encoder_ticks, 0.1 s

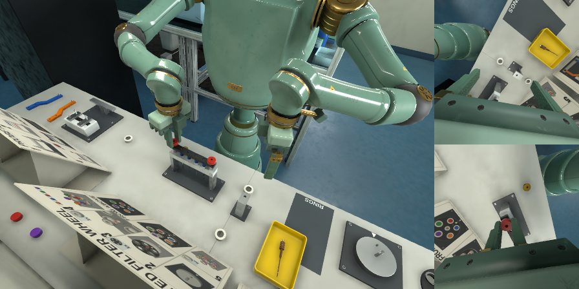R joints 68 16 -75 87 106 -118 27, 454 -45 154, 0 0 -100, -98 19 0, 21. L joints 61 47 -59 114 120 -130 -143, 410 229 212, 1 0 -100, 93 37 1, 110. Torso joints 484. Base. Camera 809 280 642, -61 -31 -73, -50 87 5
2818,2227,1192,3035,3252,707,2360,21,2740,2588,1376,3340,3415,565,423,110,484,0,0,2048

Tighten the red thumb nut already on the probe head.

2841,2231,1154,3034,3254,749,2657,0,2739,2588,1377,3338,3415,565,421,110,484,0,0,2048
